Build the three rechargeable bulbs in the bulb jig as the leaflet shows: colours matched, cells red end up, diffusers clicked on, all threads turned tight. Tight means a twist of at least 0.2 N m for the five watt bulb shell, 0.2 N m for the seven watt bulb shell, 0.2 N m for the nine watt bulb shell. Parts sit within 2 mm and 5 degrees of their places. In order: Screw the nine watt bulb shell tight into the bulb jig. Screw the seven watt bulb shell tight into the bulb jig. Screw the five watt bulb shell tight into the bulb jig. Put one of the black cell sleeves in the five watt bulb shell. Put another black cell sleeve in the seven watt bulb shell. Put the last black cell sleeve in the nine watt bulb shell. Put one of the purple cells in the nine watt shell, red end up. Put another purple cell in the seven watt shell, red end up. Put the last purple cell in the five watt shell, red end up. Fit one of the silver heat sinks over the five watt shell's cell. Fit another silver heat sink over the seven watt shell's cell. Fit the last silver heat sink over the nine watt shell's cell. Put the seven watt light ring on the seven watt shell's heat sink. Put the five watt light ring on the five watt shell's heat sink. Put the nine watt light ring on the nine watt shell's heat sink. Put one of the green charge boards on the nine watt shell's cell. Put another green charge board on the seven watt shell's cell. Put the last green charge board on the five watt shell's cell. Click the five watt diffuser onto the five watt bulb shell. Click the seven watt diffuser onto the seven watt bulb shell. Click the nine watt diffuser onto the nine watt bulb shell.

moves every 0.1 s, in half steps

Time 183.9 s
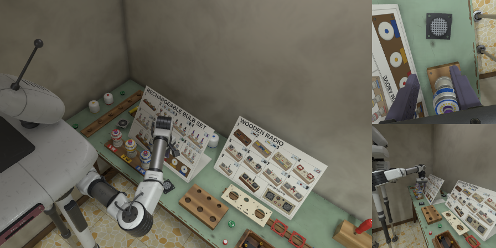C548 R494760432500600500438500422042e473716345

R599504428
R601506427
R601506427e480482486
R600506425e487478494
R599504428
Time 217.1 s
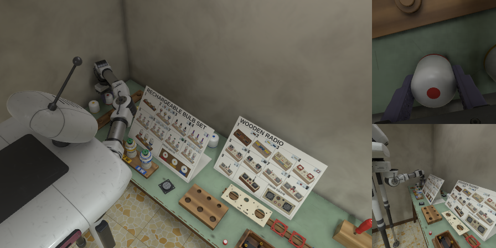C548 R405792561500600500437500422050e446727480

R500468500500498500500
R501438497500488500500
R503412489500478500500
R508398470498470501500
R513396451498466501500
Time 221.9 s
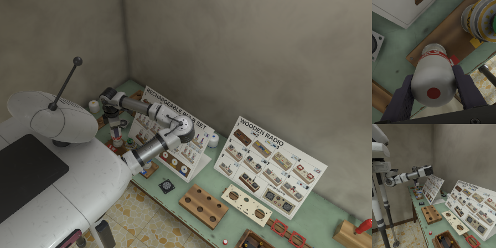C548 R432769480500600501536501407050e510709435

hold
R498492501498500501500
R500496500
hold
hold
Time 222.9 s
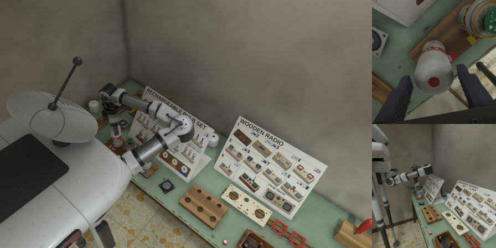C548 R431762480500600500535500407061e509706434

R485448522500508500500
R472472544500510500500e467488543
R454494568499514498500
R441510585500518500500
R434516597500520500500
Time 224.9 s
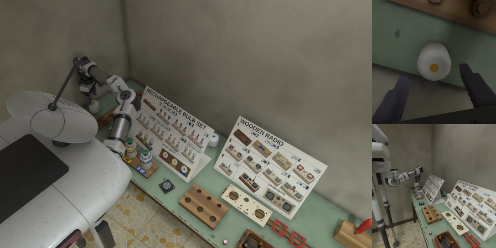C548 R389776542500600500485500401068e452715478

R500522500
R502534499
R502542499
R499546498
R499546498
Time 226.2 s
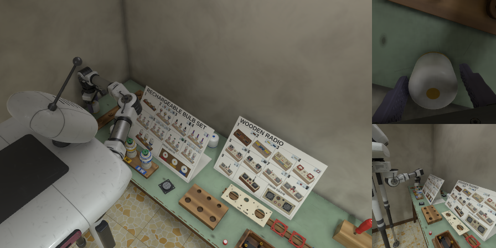C548 R389791542500600500485500401068e453723479

hold
hold
R500500500500500500460
R500500500500500500490
R500500500500500500490
R500500500500500500490
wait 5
R500484500
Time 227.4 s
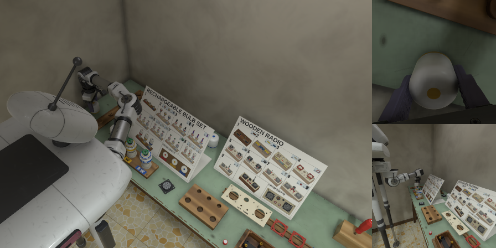C548 R389791542500600500485500401053e453723479

R500464500
R501434497500492500500
R503410489499484498500
R504392472499478498500
R508388451498476501500
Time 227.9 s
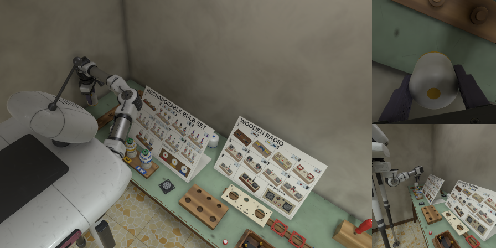C548 R389771539500600501495501400053e454713477

R514396429498476501500
R516412409498476501500
R518434392498476501500e567458461
R520452384498476501500e568468458
R522464387497478499500e562474459
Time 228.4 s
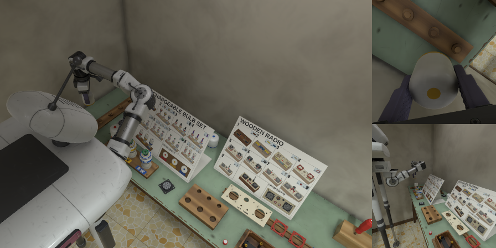C548 R394750514499600501518502402053e471699466

R519472398497480499500e552496470
R512482426497484499500e537518488
R508490454497490499500e521518497
R502496480
hold
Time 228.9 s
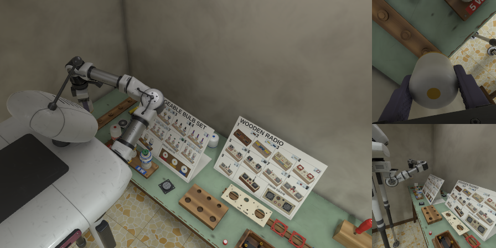C548 R397745497500600501530500405053e479700462

hold
hold
B500499500
B500495500
R502500499 B500489500
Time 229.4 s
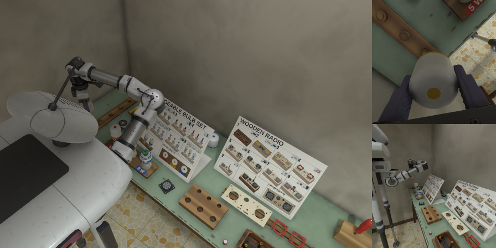C548 R398746496500600500530500405053e480700462

B500483500
B500478500
B500473500
B500469500
B500466500
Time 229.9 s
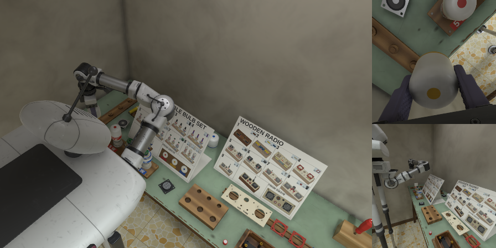C548 R409745487500600500530500405053e490700454

B500463500
B500460500
B500459500
B500458500
B500458500
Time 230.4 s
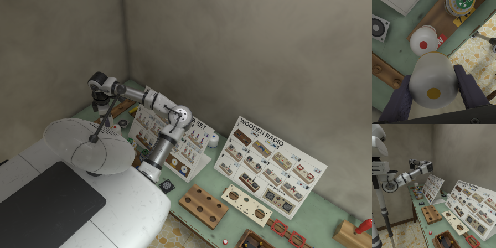C548 R426745473500600500530500405053e507700440

B500459500
B500461500
B500464500
B500467500
B501471500
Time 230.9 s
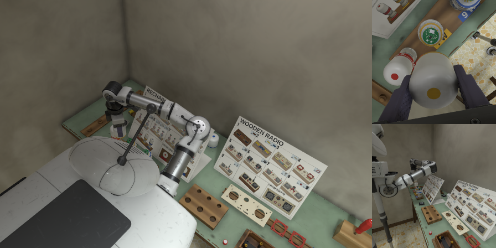C548 R442745461500600500530500405053e523700427

B501475500
B500480500
B499485500
B500491500
hold
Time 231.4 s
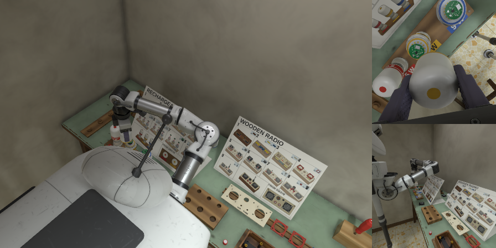C548 R449745455500600500530500405053e531700421

hold
hold
hold
hold
R500500500
hold
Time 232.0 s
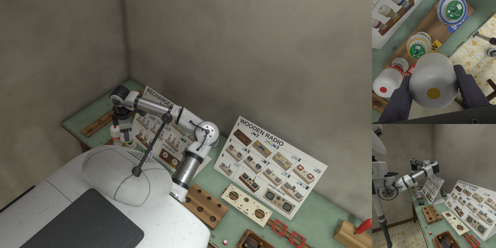C548 R449745456500600500530500405053e531700421

hold
R501504497500498500500
R500514493
R501530495500494500500
R501542497500492500500
R500540500500492500500
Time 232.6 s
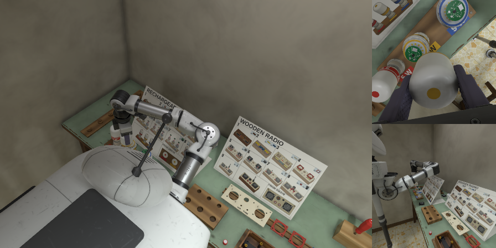C548 R449751455500600500534500406053e532702422

R500528500
R499514498500498500500
hold
hold
hold
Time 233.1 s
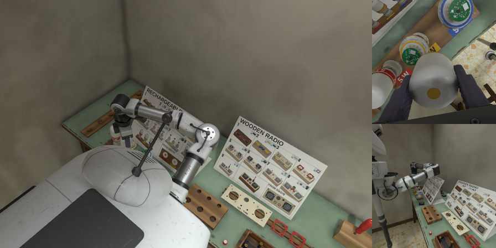C548 R449755455500600500536500407053e533704422

R503504512
R506510526
R508518542
R509526548
R506534534
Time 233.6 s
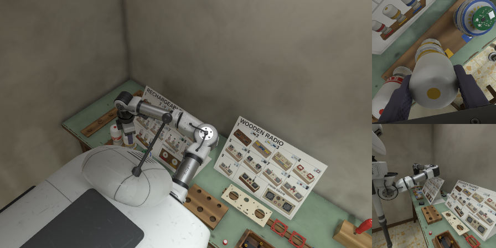C548 R451760464500600500536500407053e531707424

R503540512
R501536502
R500528500
R500524500
R499524498e500518504
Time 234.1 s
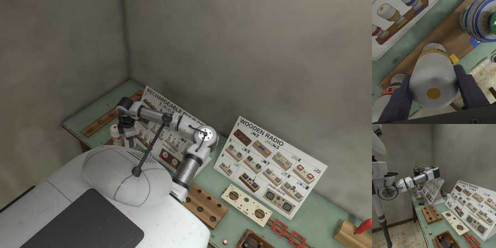C548 R451768464500600500536500407053e532711425

R499524498
R500532500
R500532500
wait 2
R500522500
R500512500
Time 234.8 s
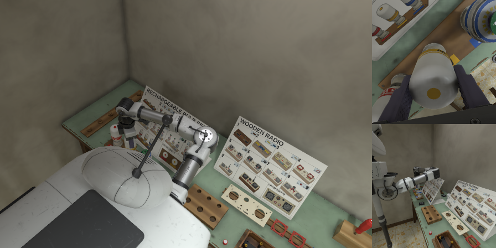C548 R451768464500600501536501407053e532712425

R500502500
R500494500
R500492500
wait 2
R500492500500498500512
hold
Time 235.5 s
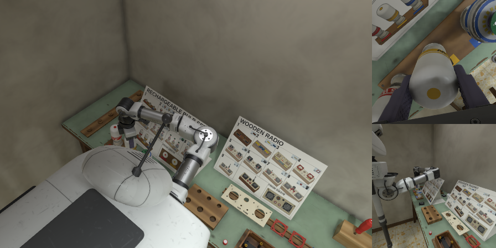C548 R451768464500600501536501407053e532712425

hold
hold
hold
hold
hold
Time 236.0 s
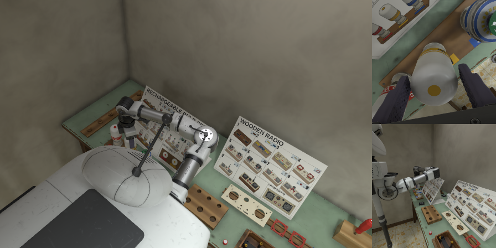C548 R451767464500600501536501407065e532711425

hold
hold
R500486500
R500468500500500500507
R504442502500492500500
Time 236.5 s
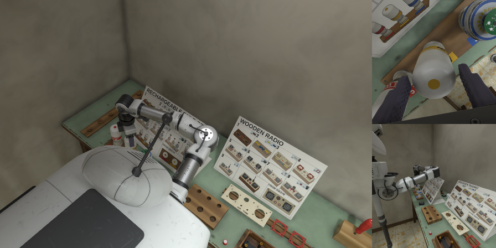C548 R451762464500600501537501407065e532710424

R514424504500480500500
R542426508499466498500
R574438515497456499500e539496472
R599444519498448501500e552508467
R612448520500442500500
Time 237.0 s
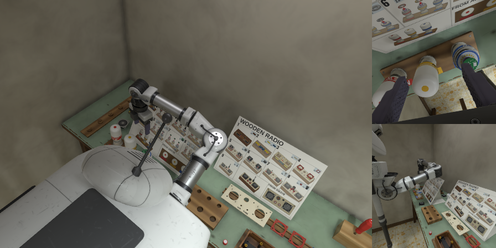C548 R469744468500600500570500428072e539706418

R614448521500440500500e550494455
R615450523500438500500e542478450
R615448523500438500500
R616448520500440500500e530480457
R616450520500440500500e522474462
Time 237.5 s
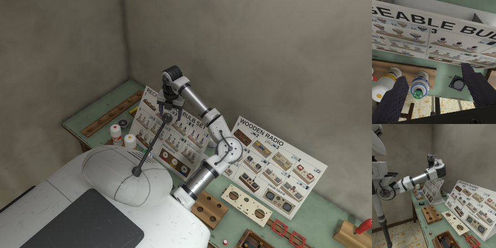C548 R500730473499600500597501478072e551702406

R615448523499438498500
R615448523499438498500e507484480
R615454523500440500500e502474480
R620464527500440500500e498482489
R620480531502438499500
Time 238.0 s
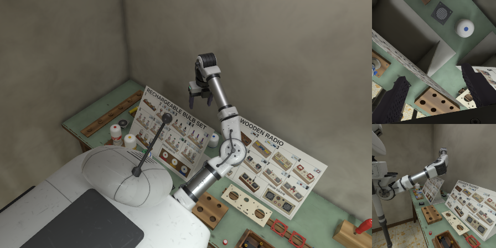C548 R532717480499600500594501534072e552697400

R616508539502438499500
R609532540499440498500
R584564532499442498500
R553592522501444497500
R528614512502442499500e531544486
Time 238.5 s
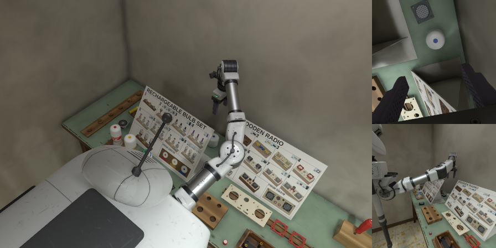C548 R555733488500600500562500579072e553705404

R506626503500440500500e533548478
R499630498500440500500
R497628499500440500500
R497616499501444502500
R497602499501452502500
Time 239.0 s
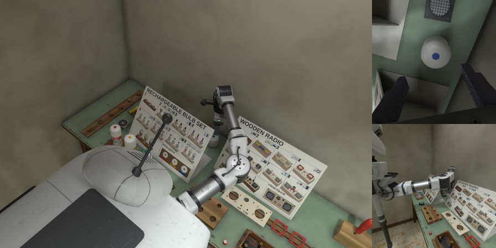C548 R555766488500600500512500599072e561720399

R498574501500466500500
R500546500500478500500
R499518498
R499504498500498500500
hold
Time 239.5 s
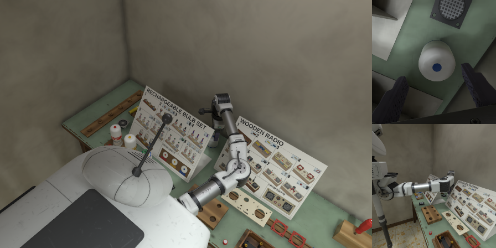C548 R555775488500600500498500600072e563726398

hold
R500508504
R500518507
R499532505
R498542504
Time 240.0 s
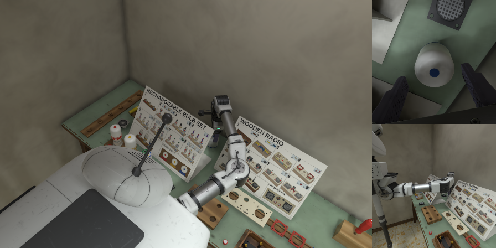C548 R555780489500600500498500600072e562728399

R498546504
R498544501
R500536500
R500526500
R500512500
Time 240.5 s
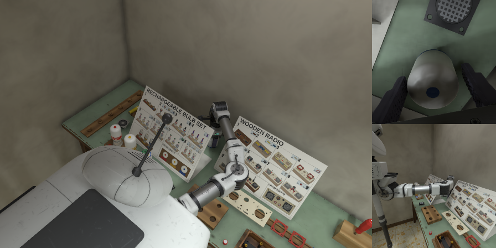C548 R555789490500600500498500600072e562733400

hold
hold
R500500500500500500460
R500500500500500500460
R500500500500500500460
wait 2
R500500500500500500460
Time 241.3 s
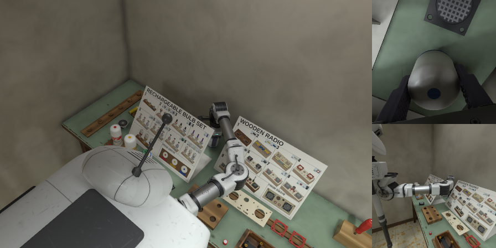C548 R555789489500600500498500600058e562733399

R500500500500500500490
R500500500500500500490
R500500500500500500490
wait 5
R500486500
R500466500
R500434500
R503406501
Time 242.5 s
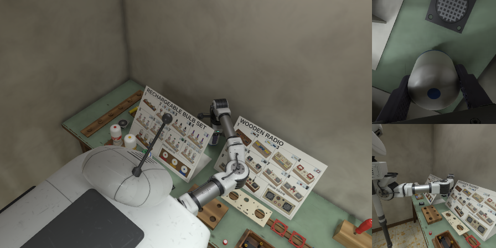C548 R555784489500600500498500600057e562729399

R501386502
R501376502
R500372500
R500372500
R501370502
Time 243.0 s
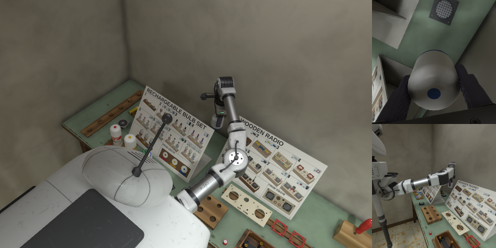C548 R555752489500600500498500600057e558712402

R500372500
R486376492
R468382481
R441404463
R419430448
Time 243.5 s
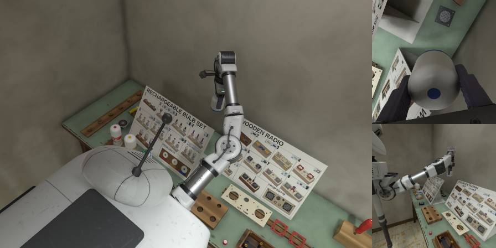C548 R547716485500600500497500600057e550696403

R404460438
R393486435e523496468
R388514440e523508475
R391536448
R394558458
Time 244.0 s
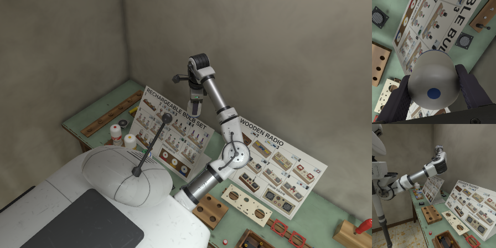C548 R519715469501600500497500600057e554694395

R397576467
R403588473
R407592476
R407592476
R408590477
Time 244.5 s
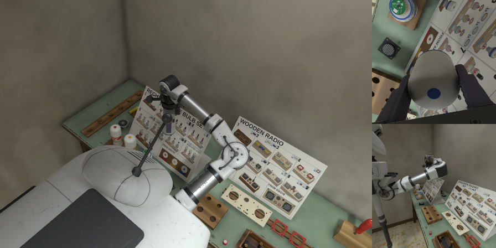C548 R493737461501600500498500600057e555700399

R414584481
R426572481
R447552485
R467532491
R485514497501500502500
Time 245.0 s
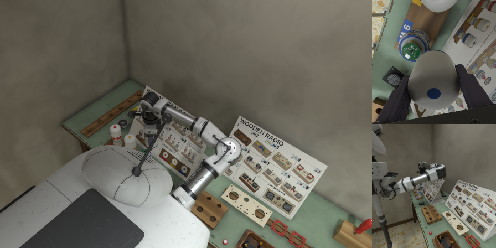C548 R476754457500600500498500600057e551705407

hold
hold
hold
hold
R493504488
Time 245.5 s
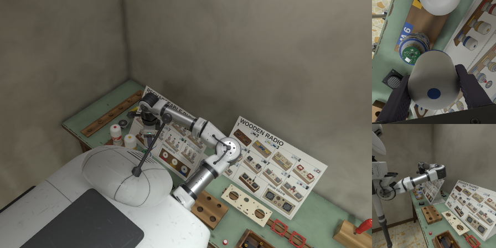C548 R476754457500600500498500600057e551705407

R486510476
R479514464
R476520459
R483532471
R493540488
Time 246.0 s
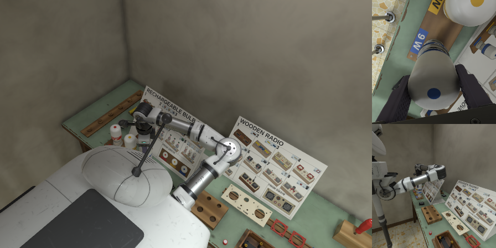C548 R471761449500600500498500600057e551706407

R498536497
R499528498
R499524498
R500524500
R500526500498500501500
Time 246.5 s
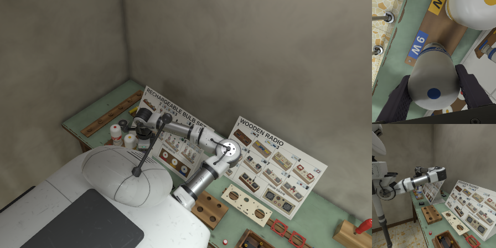C548 R471767449500600500498500600057e551709408

R499528498
R499530498
hold
hold
R501520497
R501512497
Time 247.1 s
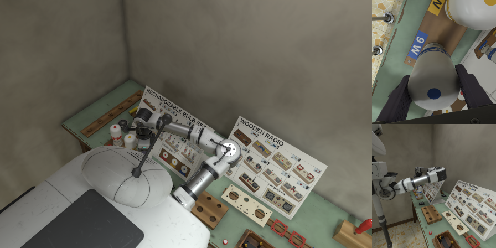C548 R471767449500600501498499600057e552710408

R501502497
R501494497
R499492498
hold
hold
R501492497498500501512
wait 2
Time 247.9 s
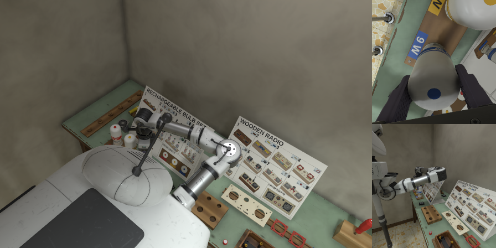C548 R471767449500600501498499600057e552709408

hold
hold
hold
hold
hold
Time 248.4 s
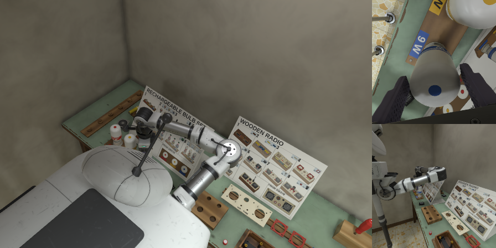C548 R471766448499600500498500600069e552709408

hold
R498488501
R499472503500500500531
R501446502
R502422499
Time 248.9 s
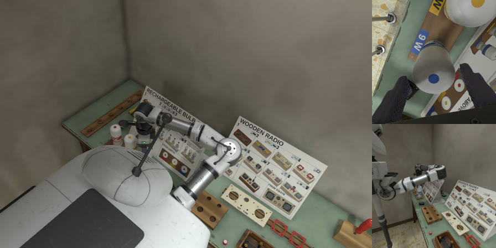C548 R471757449499600500498500600069e551706407

R500412500
R500416500
R501438502
R501462502
R500484500
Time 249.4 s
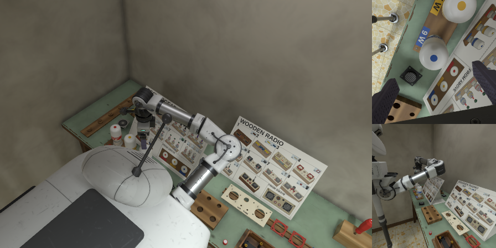C548 R471740449499600500498500600100e549698405

hold
R500500500
hold
hold
hold
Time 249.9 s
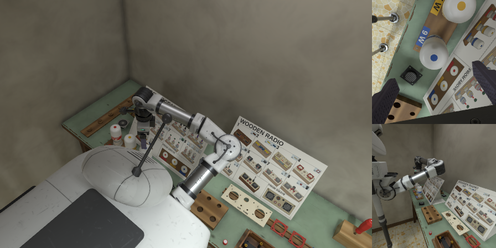C548 R471740449499600500498500600100e549698405

hold
hold
hold
hold
hold
